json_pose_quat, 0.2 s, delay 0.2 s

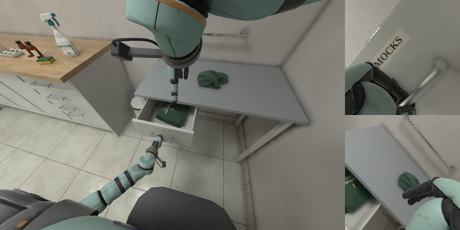R 398 72 526, 0 0 -100, 100 0 0, 81, tips 13 -10 103, 18 89 104, 3 90 105. L 447 190 61, 59 0 -81, -81 -1 -59, 0, tips 12 -33 104, 17 -39 103, 5 -39 103. Base. Head 14 43. Camera 154 22 720, 59 18 -79, 24 -97 -4
{"right": {"position": [0.398, 0.072, 0.526], "rotation": [0.000, -0.707, -0.707, 0.002], "gripper": 0.081, "thumb": [0.013, -0.010, 0.103], "index": [0.018, 0.089, 0.104], "middle": [0.003, 0.090, 0.105]}, "left": {"position": [0.447, 0.190, 0.061], "rotation": [0.219, -0.675, 0.669, -0.218], "gripper": 0.000, "thumb": [0.012, -0.033, 0.104], "index": [0.017, -0.039, 0.103], "middle": [0.005, -0.039, 0.103]}, "base": [0.000, 0.000, 0.000], "head": [0.248, 0.749]}

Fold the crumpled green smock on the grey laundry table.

{"right": {"rotation": [0.001, -0.707, -0.707, 0.002]}, "left": {"position": [0.491, 0.190, 0.063], "rotation": [0.223, -0.674, 0.668, -0.221], "thumb": [0.016, -0.060, 0.090], "index": [0.017, -0.028, 0.097], "middle": [0.005, -0.035, 0.100]}}
